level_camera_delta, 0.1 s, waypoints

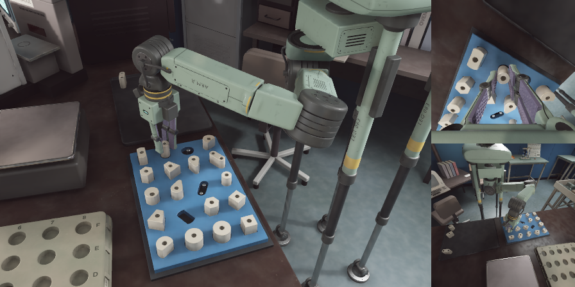R -134 596 721, 0 100 1, 67 0 74, 22. Base. Camera 659, 0 64 77, 100 0 0

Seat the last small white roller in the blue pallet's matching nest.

R500507500500500500492 B500500500
